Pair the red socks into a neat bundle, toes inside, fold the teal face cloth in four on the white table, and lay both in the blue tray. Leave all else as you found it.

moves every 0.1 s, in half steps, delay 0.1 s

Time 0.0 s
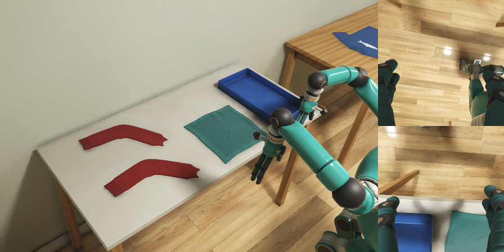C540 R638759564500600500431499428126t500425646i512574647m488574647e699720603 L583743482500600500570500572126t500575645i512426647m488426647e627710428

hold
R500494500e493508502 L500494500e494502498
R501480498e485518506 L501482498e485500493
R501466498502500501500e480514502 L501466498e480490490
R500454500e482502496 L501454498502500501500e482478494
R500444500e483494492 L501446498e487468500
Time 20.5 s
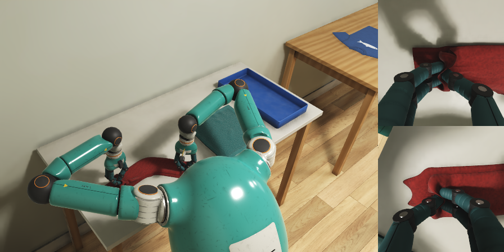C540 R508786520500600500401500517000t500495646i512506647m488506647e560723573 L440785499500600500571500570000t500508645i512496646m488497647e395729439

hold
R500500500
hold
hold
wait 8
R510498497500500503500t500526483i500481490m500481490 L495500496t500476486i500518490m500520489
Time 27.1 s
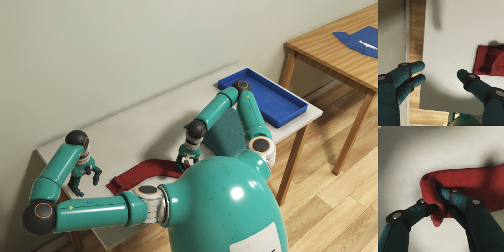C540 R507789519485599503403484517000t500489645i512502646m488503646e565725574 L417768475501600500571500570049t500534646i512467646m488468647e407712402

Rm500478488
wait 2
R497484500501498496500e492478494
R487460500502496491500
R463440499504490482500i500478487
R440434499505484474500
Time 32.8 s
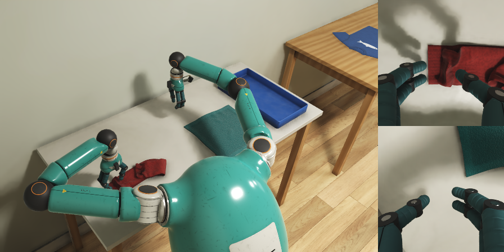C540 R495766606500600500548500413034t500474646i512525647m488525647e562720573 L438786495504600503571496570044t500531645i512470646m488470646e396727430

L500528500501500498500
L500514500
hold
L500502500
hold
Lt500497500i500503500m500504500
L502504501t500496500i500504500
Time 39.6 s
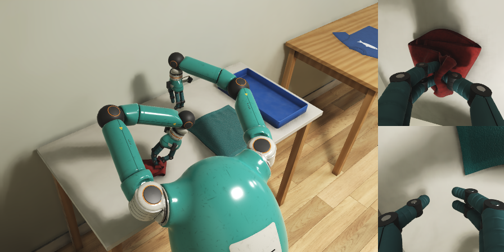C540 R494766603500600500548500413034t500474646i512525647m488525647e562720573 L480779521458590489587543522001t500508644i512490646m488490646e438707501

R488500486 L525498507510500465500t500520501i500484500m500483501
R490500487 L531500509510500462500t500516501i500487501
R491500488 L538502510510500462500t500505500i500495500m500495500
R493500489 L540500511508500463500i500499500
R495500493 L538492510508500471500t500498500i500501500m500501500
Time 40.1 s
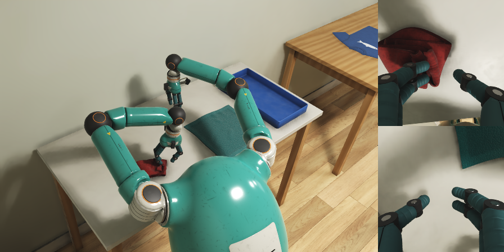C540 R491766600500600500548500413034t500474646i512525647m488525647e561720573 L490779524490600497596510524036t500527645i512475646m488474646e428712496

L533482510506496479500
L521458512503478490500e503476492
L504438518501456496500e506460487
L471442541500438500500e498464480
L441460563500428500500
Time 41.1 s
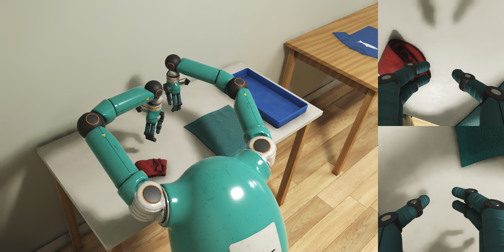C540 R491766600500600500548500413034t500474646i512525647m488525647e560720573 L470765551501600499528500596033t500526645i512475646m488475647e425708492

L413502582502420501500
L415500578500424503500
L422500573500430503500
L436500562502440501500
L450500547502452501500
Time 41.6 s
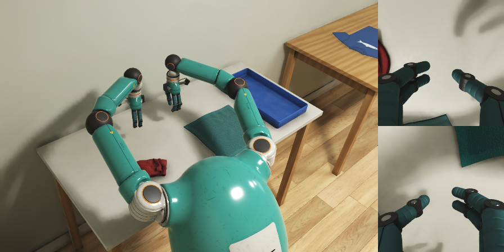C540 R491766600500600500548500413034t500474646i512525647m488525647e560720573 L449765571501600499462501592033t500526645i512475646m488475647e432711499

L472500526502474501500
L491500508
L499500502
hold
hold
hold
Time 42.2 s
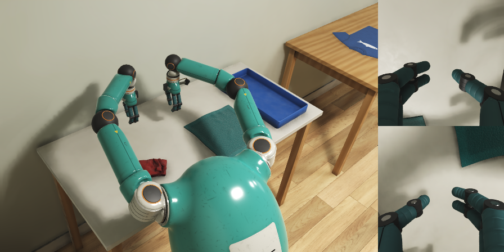C540 R491766600500600500548500413034t500474646i512525647m488525647e560720573 L446765575501600500452500587033t500526645i512475646m488475647e434712501

hold
B500499500
B499497501
B498494501
B498490502
B497486503
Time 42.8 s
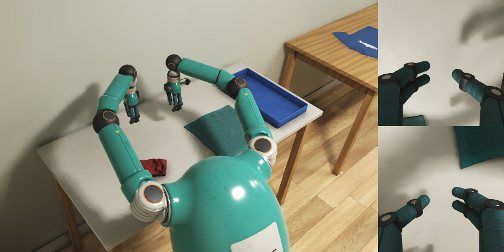C540 R493766600500600500549500413034t500474646i512525647m488525647e562720573 L448765575501600500451500587033t500526645i512475646m488475647e437712502

R502500501 B496483504
B495480505
B495477505
B494474506
B493471506
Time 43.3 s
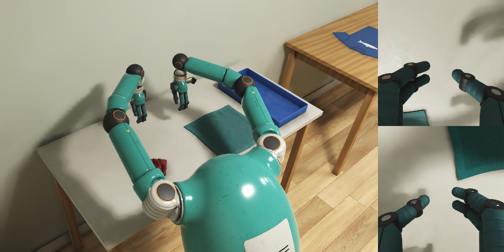C540 R501766603500600500550500414034t500474646i512525647m488525647e571720577 L456765577501600500450500586033t500526645i512475646m488475647e447712503

B493469507
B492467507
B492466508
B492464508
B491462508
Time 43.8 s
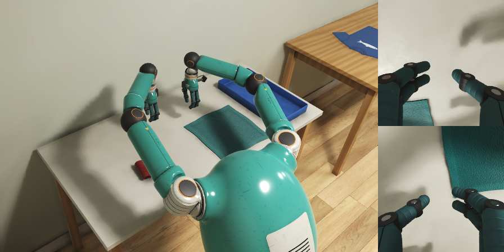C540 R514765607500600500553500415034t500474646i512525647m488525647e585720584 L470765580501600500447500585033t500526645i512475646m488475647e463712506

B491462508
B491461509
B491461509
B491461509
B491460509
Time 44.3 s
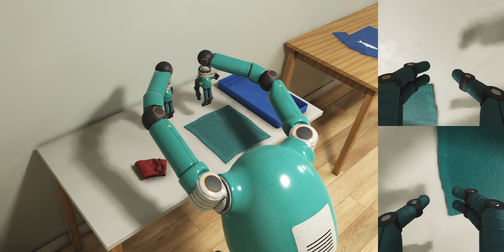C540 R530766613500600500555500417034t500474646i512525647m488525647e601720592 L486765584501600500445500583033t500526645i512475646m488475647e481712510

B491461509
B491462508
B491464508
B492466508
B493468507
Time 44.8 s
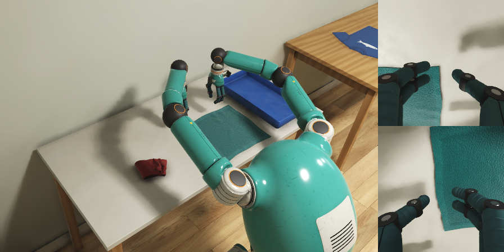C540 R546765619500600500558500419034t500474646i512525647m488525647e616720600 L503765589501600500442500581033t500526645i512475646m488475647e499712515

B493469507
B493471506
B494474506
B495477505
B495480505
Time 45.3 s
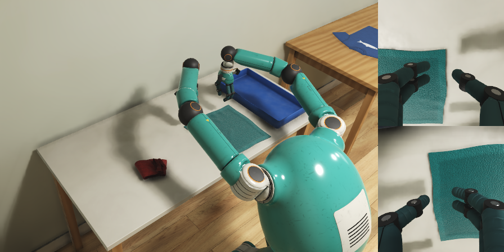C540 R555765624500600500560500420034t500474646i512525647m488525647e627720606 L513765593501600500440500580033t500526645i512475646m488475647e512712518

B496483504
B497487503
B498490502
B498493501
hold
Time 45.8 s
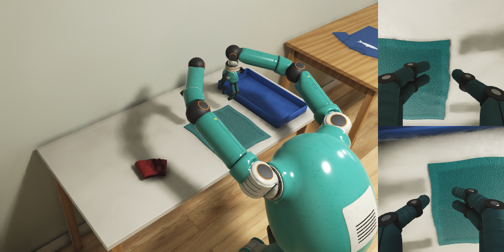C540 R560766626500600500561500421034t500474646i512525647m488525647e632720609 L518765595501600500439500579033t500526645i512475646m488475647e518712520

hold
hold
hold
hold
R499528504 L503528502
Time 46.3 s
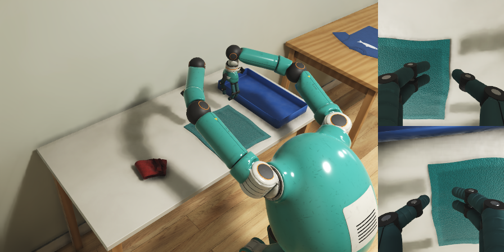C540 R560766626500600500561500421034t500474646i512525647m488525647e632720609 L518765595501600500439500579033t500526645i512475646m488475647e518712520

R497556508500498500500 L502558504500498500500
R497572510 L502574504
R497568510 L503568505
R498562506500498500500 L503562502499498502500
R500552503 L502552501
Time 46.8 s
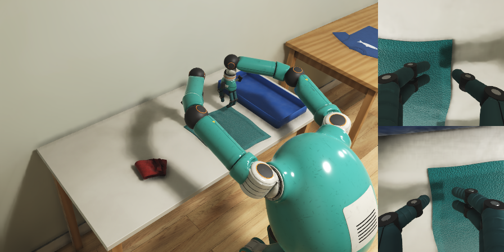C540 R559782628500600500562500421034t500474646i512525647m488525647e632729611 L519782596500600500438500579033t500526645i512475646m488475647e516720522

R500542503 L502540501
R500532500e502506501 L500532500
R500516500 L500516500
hold
R499508502 L499506502
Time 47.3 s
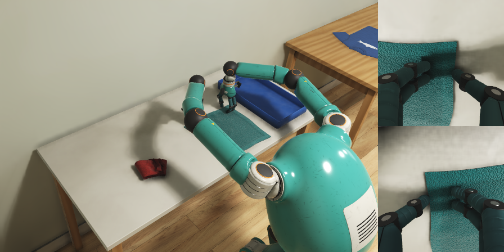C540 R559788628500600500562500422033t500474646i512524646m488524646e632731611 L519788596500600500438500578033t500526645i512476646m488475646e516723522

hold
Rt500505500i500497501m500497501 Lt500496500i500503500m500504500
R500506500t500506500i500496501m500496501 L500506500i500504500m500505500
R501506498i500495500 L501506498t500496500
R501508498t500506500i500495500m500495500 L501506498t500496500i500504500m500505500
R501508498t500506500i500494500m500494500 L502506497t500496500m500504500
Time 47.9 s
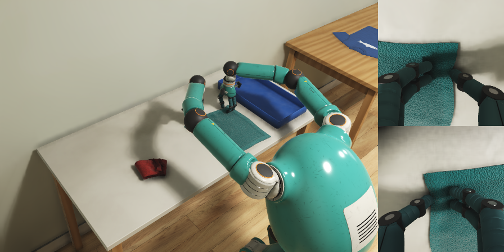C540 R560788628500600500562500422023t500480646i512520647m488521647e633731611 L520788595500600500438501578025t500521645i512479646m488479646e516723522

R502508497t500506500 L502506497t500496500i500503501m500504500
R502508497t500506500i500495500m500495500 L501506496t500496500i500503501m500504500
R504508498t500506500i500495500m500495500 L501506496t500496500i500503501m500504501
R504508498t500506500i500495500m500495500 L504506495t500496501i500503501m500504501
R502508497t500506499m500495500 L504506495t500496500i500503500m500504500
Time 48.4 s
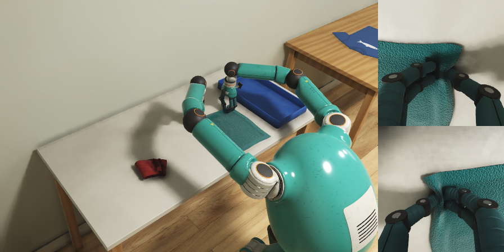C540 R561788626500600500562500422007t500489646i512513646m488514646e634731612 L521788594500600500438500578013t500515645i512486646m488486646e514723520

R502506497t500506499i500496500m500495500 L502506497t500495500i500503501m500504500
R504506498t500506499i500496500m500496500 L502506497t500494500i500503501m500504501
R504506498m500496500 L504506495i500503501m500504501
R504508498t500501499i500496500m500495500 Lt500494500i500504501m500504501
Ri500496500m500495500 Lt500495499i500504500m500505500
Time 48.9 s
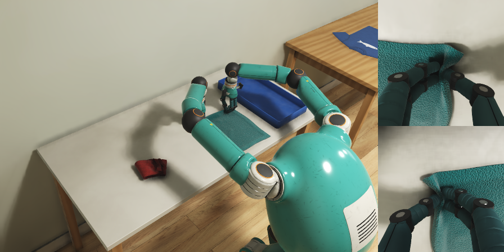C540 R561788625500600500562500422002t500490647i512509646m488510647e635731612 L522788593500600500438500578004t500511647i512491646m488491647e514722520

R503508500i500496500m500495500 Lt500498499i500505500m500506500
Ri500495500m500494500 L500508497i500505500m500504500
Rm500500499 Li500505500m500501499
R500508503t500503499i500495500 Li500506499
R500504503t500508497i500496498m500495498 L499504502t500495498i500502499m500503499
R502486501t500518491i500488494m500486495 L500486500t500485493i500509496m500511496
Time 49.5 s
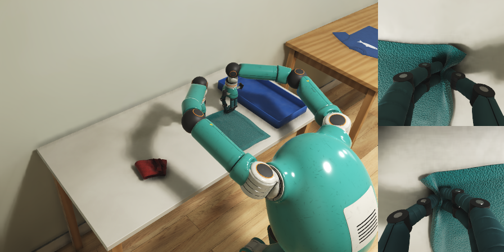C540 R562788625500600500562500422002t500487647i512506647m488508646e636730612 L522788592500600500438500578002t500513647i512495647m488492647e513722519

R505462497t500527484i500481489m500479490 L502462497t500475487i500516492m500519492
R513436487t500529482i500479488m500477488 L511436486t500470482i500521488m500522488
R521424476i500480489 L520424475
R532424462m500479489 L531422461t500472483
R542432449e539460503 L541430448
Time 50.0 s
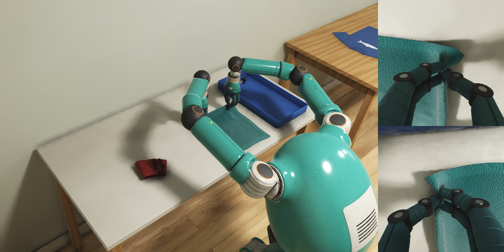C540 R566772620500600500562500422000t500490645i512505646m488505646e640723612 L526772587500600500438500578000t500509645i512496646m488496646e512713514

R551444438e550464504 L551444436e484450452
R558460429500500500500e553474504 L557458428
R562480424e556482503 L559480425
R563500423 L563500423
R559522425 L561522426
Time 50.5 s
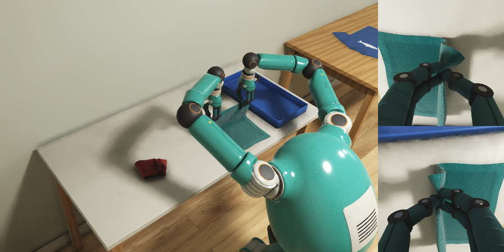C540 R579764603499600501562501422000t500490645i512505646m488505646e655717613 L540763570499600500438499578000t500509645i512496646m488496646e507702502

R556542429 L557540431
R546558445 L546556445
R534564460 L531564461
R520562475e510516503 L519562476
R510552487 L509550489e496512505
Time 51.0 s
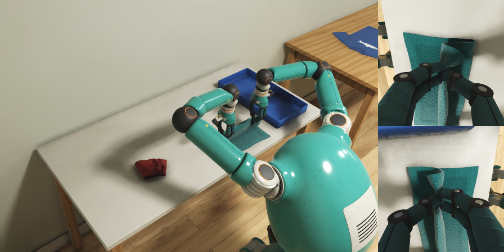C540 R591776588500600500562500422000t500490645i512505646m488505646e662721614 L552776555499600500438500578000t500509645i512496646m488496646e504706500

R502528497 L504530495e497504500
R501510498 L501510498501500498500e498502499
Le498502499
hold
hold
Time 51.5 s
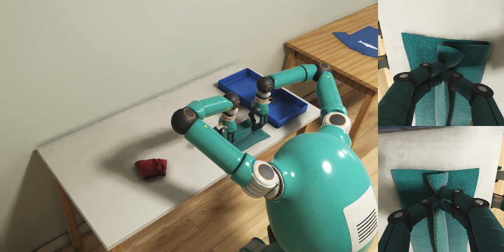C540 R592782587500600500562500422000t500490645i512505646m488505646e662722614 L552781554500600500438500578000t500509645i512496646m488496646e504706500

R507508488 L506508489
R514514476 L511514476
R514516473 L513514474
R512512479 L510512477
R507506488
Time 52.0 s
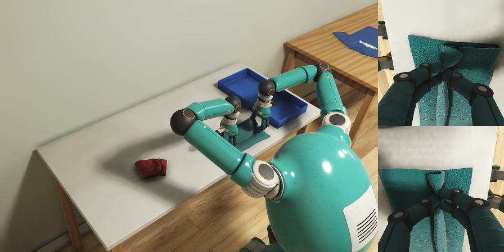C540 R594784582500600500562500422000t500490645i512505646m488505646e662723615 L555783550500600500438500578000t500509645i512496646m488496646e503707499

L501502496
hold
hold
R504502495t500524486i500484491m500483491 L505500494t500476485i500517490m500517490
R510502487t500508494i500499497m500498497 L510500487t500492494i500502497m500502497
R515498481t500489499i500516500m500515500 L514498483t500511499i500485500m500485500
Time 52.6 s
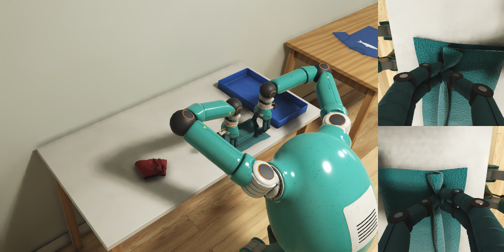C540 R596785580500600500562500422000t500490645i512505646m488505646e663723615 L556784548500600500438500578000t500509645i512496646m488495646e503707499

R517494478t500482500i500521501m500521501 L519496479t500518501i500479501m500479501
R520488475t500480501i500523502m500522501 L521488476t500521501i500477501m500477501
R520480475500504500500t500488501i500513501m500513501 L520476475500504500500t500512501i500487501m500487501
R512470484500528500500t500496500i500504500m500505500 L508454481500520500500t500504500i500495500m500495500
R507462495500556500500 L490438487500538500500
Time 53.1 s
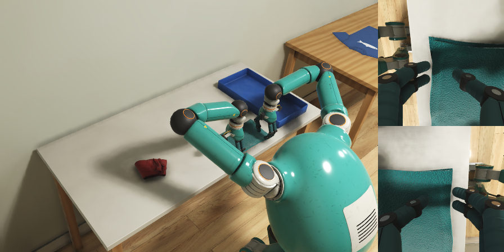C540 R601781574500600500555500417039t500471645i512528646m488527647e664721614 L560778542500600500443500582038t500528645i512473647m488473646e503703496

R501460506500568500500t500501500i500499500m500499500e509470492 L452442483500556500500i500501500m500501500
R497462513500570500500 L415454476500568500500
R491470521500570500500 L389472469498574499500e461520403
R489478530500570500500 L379486469499576502500e469524404
R489486537500570500500 L378492470499578502500e475526406
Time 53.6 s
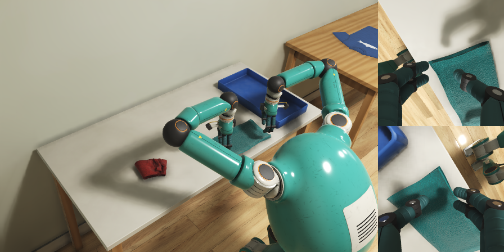C540 R600772578500600500500500400037t500472645i512527646m488527647e667715612 L541768536501600500493500600037t500528645i512474647m488474646e495706474

R488494539500570500500 L379492469500578500500
R488496539500570500500 L378492468500578500500
R488500539500570500500 L375494468500578503500
R486502540502570501500 L377492469500580503500
R489502537502564501500e500494497 L379492469499580502500
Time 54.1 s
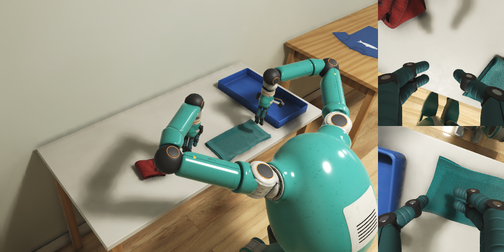C540 R596771589500600500434500425037t500472645i512527646m488527647e668715612 L505766527500600500566500575037t500528645i512474647m488474646e492713454

R493500522500540500500 L387492469500574500500e504504462
R497498508500514500500 L399492474502566501500
L415492479500556503500
L432498482499544502500
L463498492499526502500
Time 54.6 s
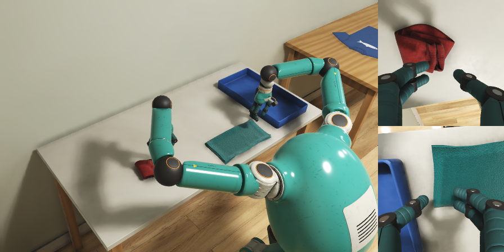C540 R595771592500600500422500438037t500472645i512527646m488527647e668714612 L481764521501600500595500532037t500528645i512474647m488474646e492715448

hold
hold
hold
hold
hold
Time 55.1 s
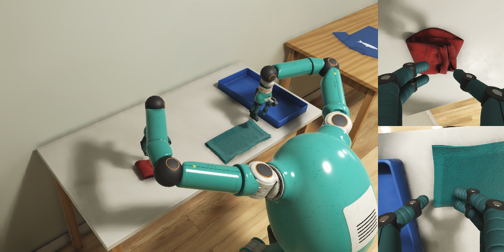C540 R595771592500600500422500438037t500472645i512527646m488527647e668714612 L478764520500600500597500525037t500528645i512474647m488474646e492715448

hold
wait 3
R501524493
R501546486500502500500
R501556486
R501552488
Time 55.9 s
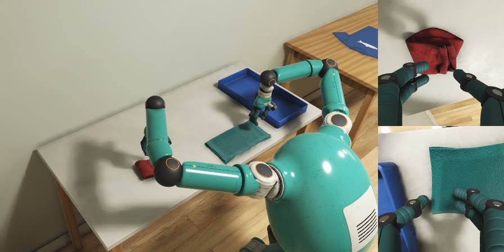C540 R595778590500600500421500438037t500472645i512527646m488527647e667717613 L478764520500600500597500525037t500528645i512474647m488474646e492715448

R502548491500502500500
R501540493
R500532497
R500524500
R500514500
